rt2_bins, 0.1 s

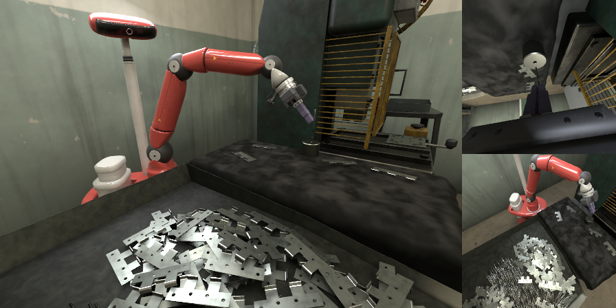R 636 -245 710, 53 -37 -76, 57 82 0, 3. Camera 300 -939 854, 8 94 -34, 99 -10 -3

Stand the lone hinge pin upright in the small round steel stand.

0 128 128 126 128 129 128 254
